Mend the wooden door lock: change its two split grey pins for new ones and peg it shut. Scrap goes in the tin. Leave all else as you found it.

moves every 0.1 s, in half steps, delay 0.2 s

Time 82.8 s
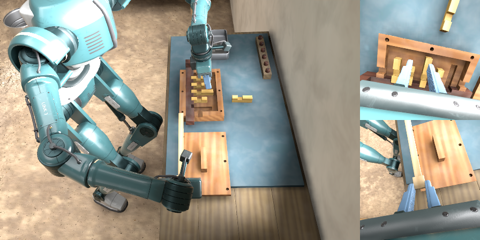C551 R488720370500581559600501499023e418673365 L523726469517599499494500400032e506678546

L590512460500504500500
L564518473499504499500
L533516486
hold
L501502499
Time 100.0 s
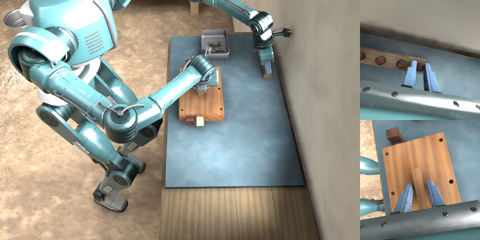C551 R507724469501587550600500498033e451677391 L572731493526597499497500400015e507676549

R500484500 L500484500
R500468497500500500474 L499466499
R501460486 L497454497
R503462468499500501500 L493454493500502500500
R507468435494500500500 L473460473500508500500
R507472406492500499500 L451466450500512500500
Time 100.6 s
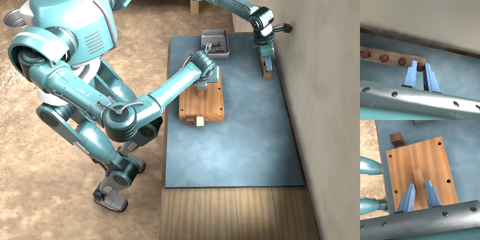C551 R507717466501587550600500498010e451673389 L571723492526597499497500400015e507672549

R508478389490500501500 L429474429501518499500e504488483
R510482384490500501500 L417480416500522500500e503488476
R510488382490500501500 L411484408500524500500
R509494380487500501500 L411488408501522501500
R510500384487498501500 L409494407501522501500
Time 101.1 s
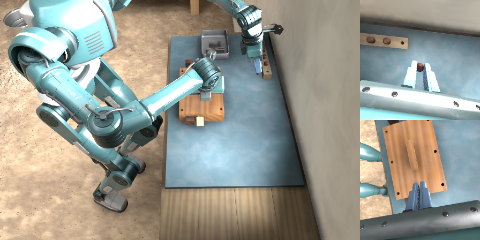C551 R509711437501591542600500498003e443668380 L552716473526596495480500402015e508670544

R509506396490498501500 L409498409500524500500
R506514425493500501500 L413506414499524501500
R503518455 L421512420499520501500e491500441
R501514480497500500500 L441518440500514500500e490504453
R500506494 L464518462500510500500e492510470
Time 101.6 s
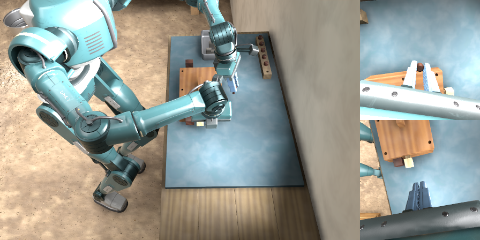C551 R511713413500594535600501499003e439667376 L528717449524597490460500408015e506671529

L483514483e495510486
Le499504499
hold
hold
L503514500
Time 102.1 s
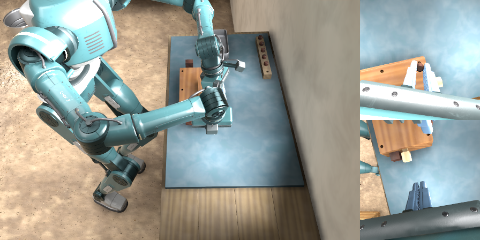C551 R511714413500594535600501499003e439667376 L523719443523597489456500410015e505672525

L503528500
L500534500
L500528500
L500520500
hold
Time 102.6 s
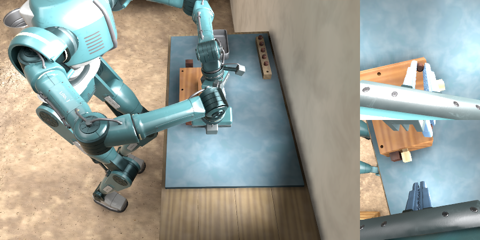C551 R511714413500594535600500499003e439667376 L523724443523597489456500410015e505675525

hold
L500500500
hold
hold
hold
L500500500500500500512
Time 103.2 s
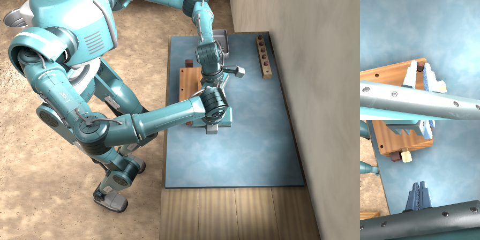C551 R511714413500594535600500499003e439667376 L523725443523597489456500410015e504676525

hold
hold
hold
L500500500500500500503
L500490500
L501478501
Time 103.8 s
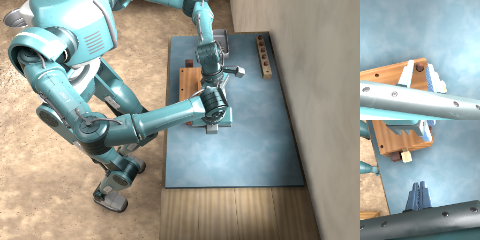C551 R511714413500594535600500499003e439667376 L523725443523597489456500410030e504676525

L512470513500498500500
L525472528500494500500
R506500516 L544478552500488500500
R516500539 L558484572500486500500
R527500570 L571490587500482500500
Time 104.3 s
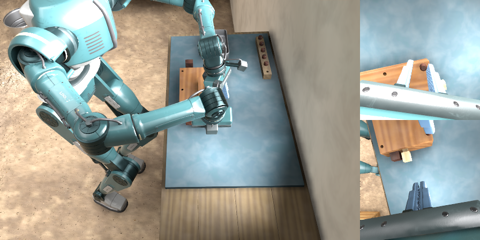C551 R511714413500594535600500499003e439667377 L527719448524597489459500409030e506673530

R535502594 L574496590499480501500e507490566
R539506604499500499500 L574500590500480500500
R539508604 L575502591500482500500
R530512583 L572506591500482500500
R519518555 L574510590500480500500
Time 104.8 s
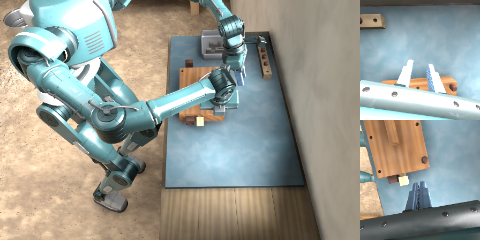C551 R521715438500594534600500499003e452668390 L549718474525597494476500403030e507672547

R511514528501502499500 L574514590500480500500
L572518588500482500500
R500500500 L562526576500484500500e496498525
L553532563501486499500e496504514
L532534536501492499500e495510507
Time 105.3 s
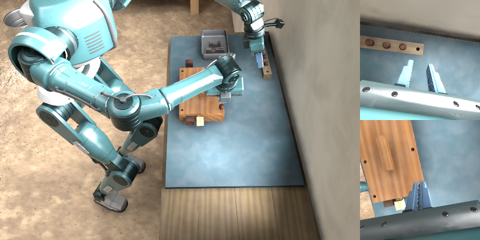C551 R524717446501594534600500498003e455669395 L568722497525597498494500400030e506672557

L512534516
L503522503
hold
hold
hold
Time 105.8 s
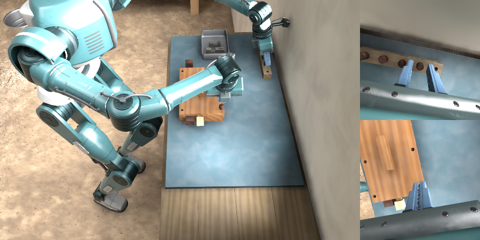C551 R524717446501594534600500498003e455669395 L572729502526597499497500400030e506675557

hold
R499512501 L497510500499500499496
R499524501499498501500 L496520498499498499477
R499530501 L497516500
R500530500
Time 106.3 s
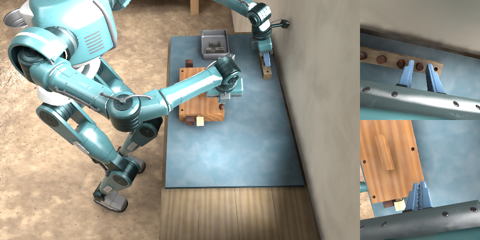C551 R523720446500594534600500499003e455670395 L572731502526596499497500400018e506676558

R499536499
R499542499
R499532499
R499530499
R499514499
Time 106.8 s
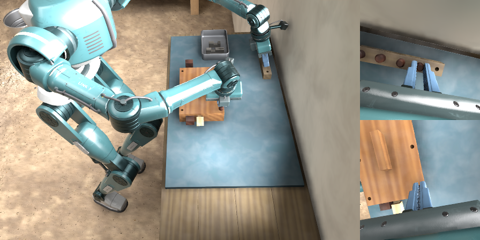C551 R523722446501594534600499499003e455672395 L571731502527596499498500400015e505676558

R499494499 L503500500
R496478493 L503486500
R491464484 L500468500
R474464462 L499456499
R459470438 L495458497500502500500
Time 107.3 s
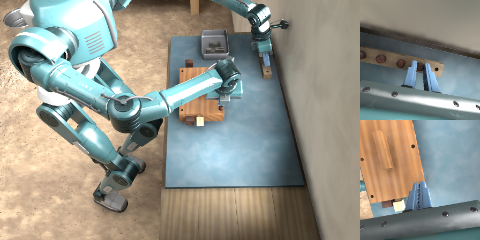C551 R522717443500594534600500499003e455670394 L571727502526596499498500400015e506675558

R446474417 L478462484500504500500
R438480408 L455468467500506500500
R438488408 L432474450501510501500
R443496414 L414476439501514501500
R456504438 L405480432500516500500e502494493
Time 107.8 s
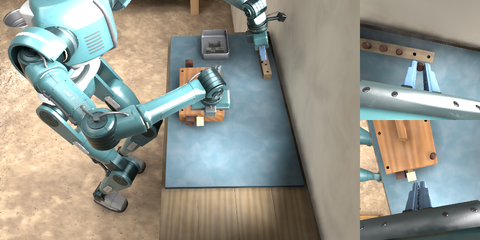C551 R506712420501594534600500499003e438668376 L560718494526596498492500400015e506672559

R473510460 L402484432500516500500e504494483
R487508482 L404488430501514501500e504496475
L404490430500514503500
L402492429500516503500
L401494430500516500500
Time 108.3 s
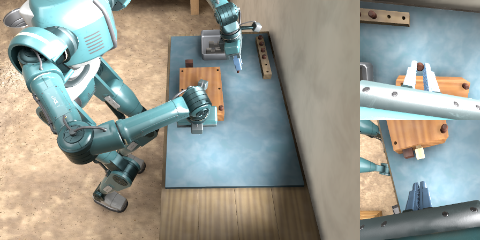C551 R501713413500594534600500499003e430668370 L533714475525597494478500403015e507671553

L404496430500514500500
L404500430500514500500
L402502429501516501500e496500426
L404506430500516500500e493498429
L408512435500514500500
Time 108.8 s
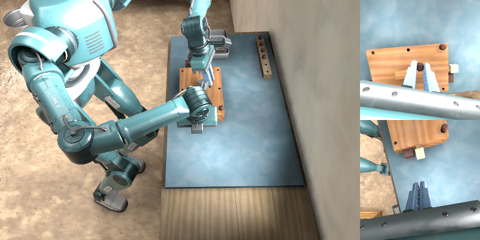C551 R501713413500594534600500499003e430668370 L509713458525597491465500406015e507672536

L417520442500512500500
L442526458499508501500
L466526474499506501500
L488516489
hold
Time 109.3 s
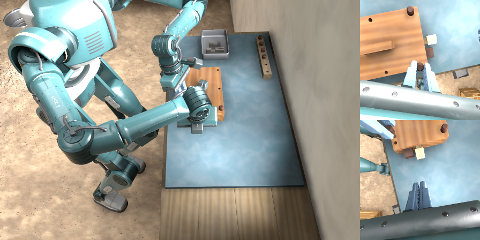C551 R501713413500594534600500499003e430668370 L490719444523597488456500410015e504675521

L500502500
hold
L500502500
L500512500
L499526499
L500532500
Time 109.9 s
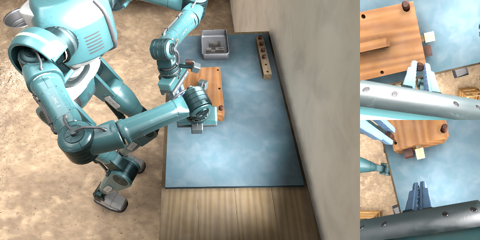C551 R501713413500594534600500499003e430668370 L490720444523597488456500410015e503676521

L500528500
L500520500
hold
R501502499
hold
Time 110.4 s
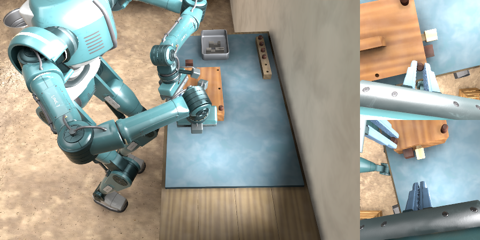C551 R501713413500594534600500499003e430668370 L490725444524596488456500410015e503679521

L500500500
hold
hold
hold
L501500499500500500512
hold
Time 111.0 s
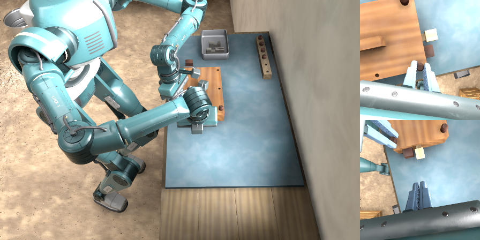C551 R501713413500594534600500499003e430668370 L490725444523596488456500410015e503679521

hold
hold
L500500500500500500503
L499490501
L501476501
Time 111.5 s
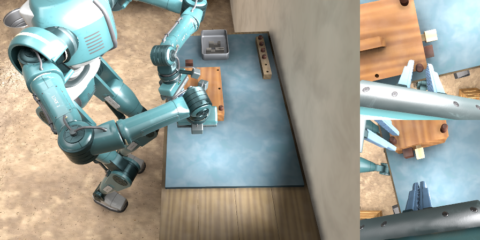C551 R501713413500594534600500499003e430668370 L490725444523596488456500410030e503678521

L516468512500498500500
R499500501 L535470531500494500500
R495500518 L558478550500490500500
R486500539 L578484564500488500500
R476500569 L590490575500488500500
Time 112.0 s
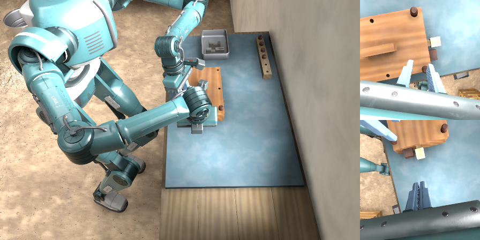C551 R500713415500594534600500499003e430668370 L499718452524596489461500408030e505675528

R469502594 L592496577500486500500e509490586
R465506608503500500500 L594500580500486500500e504490580
R464510604 L593500578500486500500e498494574
R471514582 L592504577500486500500e494498566
R481516554 L593506578501486499500e493494559
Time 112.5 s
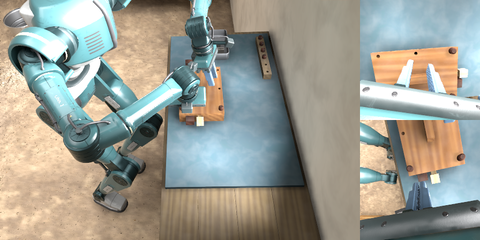C551 R492715441500594534600500499003e434670373 L525717473525597492473499404030e507674550

R490512528 L592508577501486499500
L593508578500486500500
L592510577500486500500
R500500500 L592512577500486500500
L592514577500486500500
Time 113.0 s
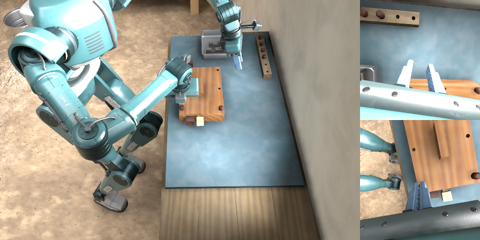C551 R490717446500594534600500499003e436671375 L550719494526597496486500401030e505673564

L592518577500486500500e498496510
L578522564501488499500e498496504
L561522551500490497500
L538526531
L516528512500496500500
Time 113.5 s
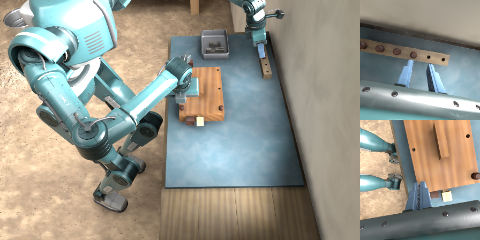C551 R490717446500594535600500499003e436671375 L570724511526597499496500400030e504673566

L504520502
hold
hold
hold
L500500500
R500502500 L500502500500500500496
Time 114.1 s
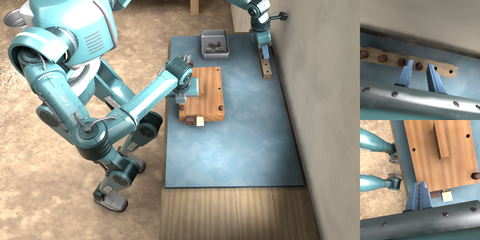C551 R490717446500594535600500499003e436671375 L572728512526597500498500400030e504675565

R500512500500502500500 L500510500
R500524500 L500520500499502499480
R500530500 L500518500
R500530500 L500508503
R500534500499500501500
R500540500
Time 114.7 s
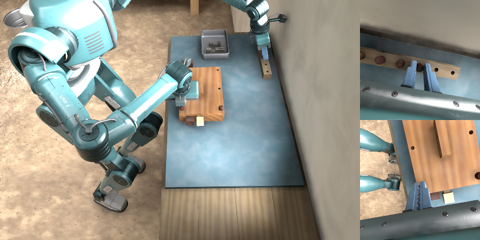C551 R490721446501594535600499498003e436673375 L572731512527596499497499400016e504676566

R500534500
hold
R501520499
R501502499
R506486498 L500492500
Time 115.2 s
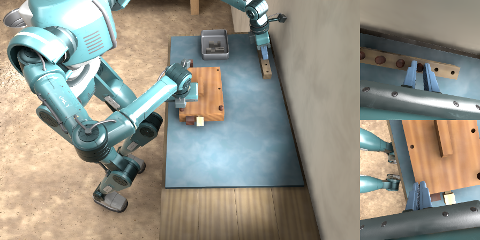C551 R490722446501594535600500498003e436674375 L572731512527596498497499400015e504676566

R512472495 L499474501
R530464489 L497456500
R554468479 L496454498
R573474471 L480460480500504500500
R580482467 L459466459501508501500
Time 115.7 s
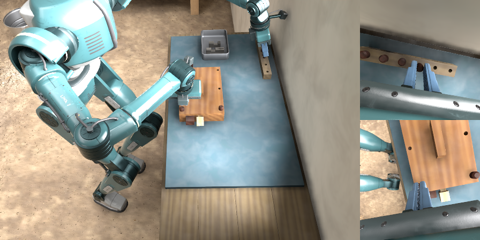C551 R497716443500594534600501498003e439671377 L571723512526596499497500400015e504673566

R568490472 L434470438503512500500e503484495
R548500479499500499500 L418476423500514500500
R525502489 L410484419500516500500
R507502496 L409488418500516500500
L409494415501516501500
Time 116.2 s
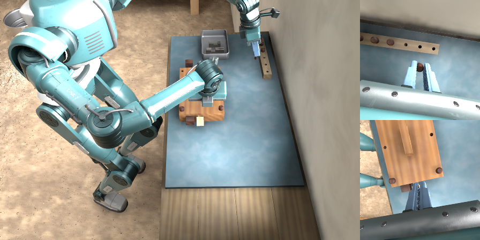C551 R511714437500594534600501498003e446669383 L556716498527596497487500401015e505671564

L410498414501516501500
L412504418500516500500e509502450
L418510425499516501500
L437516441499512501500
L461522462501508501500
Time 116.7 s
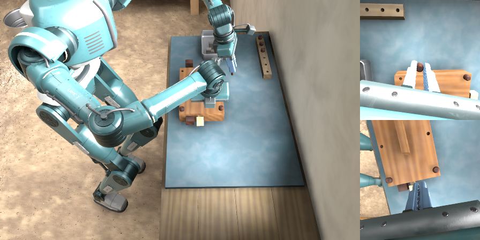C551 R511714437500594534600500498003e446669383 L529716473526596493471500404015e507672552

L480518480500504500500
hold
hold
hold
L500512503
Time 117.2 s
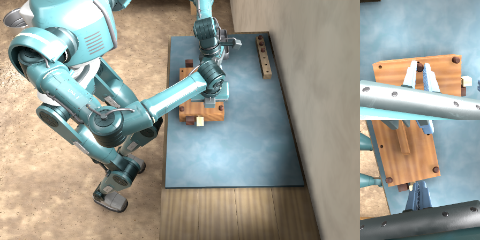C551 R511714437500594534600500498003e446669383 L524719468525596492467500405015e507674547

L500524503
L501528501
L501524501
L501518501
hold
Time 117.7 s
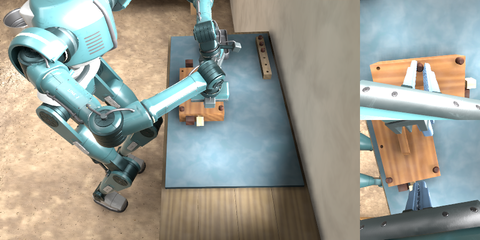C551 R511714437500594534600500498003e446669383 L524723468525596491467500405015e507677548

hold
L500500500500500500500
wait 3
L500500500500500500512
hold
hold
